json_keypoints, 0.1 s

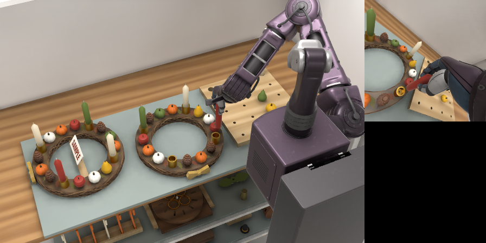R 407 6 1041, 1 0 -100, 99 -16 1, 14, tips 13 26 104, 19 53 105, 5 53 105, -9 36 47, -18 35 43. Base. Camera -514 516 2074, 64 -27 -72, -40 -92 -1
{"arm": {"points": [405.7, 6.2, 1161.3, 389.9, 8.7, 1041.1, 423.8, 3.0, 1041.4], "thumb": [12.9, 25.9, 104.1], "index": [19.5, 52.9, 105.0], "middle": [5.3, 52.9, 105.1], "ring": [-8.6, 35.8, 46.9], "little": [-18.3, 35.3, 42.8]}, "base": [0.0, 0.0, 0.000]}

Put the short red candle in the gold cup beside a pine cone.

{"arm": {"points": [394.9, 16.6, 1153.1, 384.9, 18.6, 1033.1, 405.0, 15.1, 1033.1], "thumb": [14.2, 37.3, 101.0], "index": [18.7, 47.7, 103.9], "middle": [5.0, 46.2, 102.0], "ring": [-8.7, 36.0, 46.6], "little": [-18.0, 35.3, 42.7]}, "base": [0.0, 0.1, 0.000]}
